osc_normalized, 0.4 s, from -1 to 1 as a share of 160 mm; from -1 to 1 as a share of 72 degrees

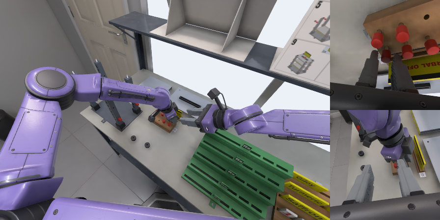R 428 -49 235, 41 71 -58, 87 -50 0, 43. L 530 2 65, 17 -30 -94, 87 49 0, 25. Base. Head 6 52. Camera 125 8 649, 62 6 -78, 10 -99 0

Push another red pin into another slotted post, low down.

[0.000, 0.000, 0.000, 0.000, 0.000, 0.000, 0.09, 0.000, 0.000, 0.006, 0.000, 0.000, 0.000, 0.99, 0.000, 0.000, 0.000, 0.000, 0.000]
